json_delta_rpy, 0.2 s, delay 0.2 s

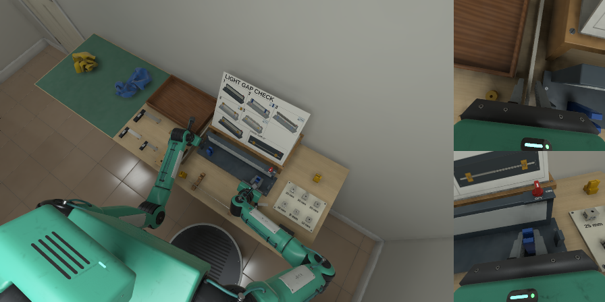R 542 -172 909, 83 -16 -53, -19 -98 0, 20. L 645 215 886, 44 -8 -89, -18 -98 0, 24. Base. Camera 220 -218 2022, 33 21 -92, 40 -91 -6

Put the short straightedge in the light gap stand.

{"right": {"grip": 0.00}}
